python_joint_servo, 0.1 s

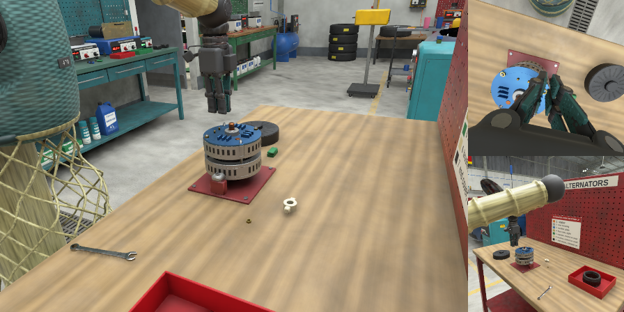R joints 115 41 61 113 -77 -72 -92, 680 -138 184, 0 0 -100, 39 92 0, 9. Torso joints 702. Camera 802 -954 424, -10 90 -42, 100 9 -4
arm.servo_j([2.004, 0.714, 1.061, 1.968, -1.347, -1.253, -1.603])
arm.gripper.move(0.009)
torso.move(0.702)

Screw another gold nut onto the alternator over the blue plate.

arm.servo_j([1.992, 0.722, 1.066, 1.968, -1.357, -1.255, -1.675])
arm.gripper.move(0.006)
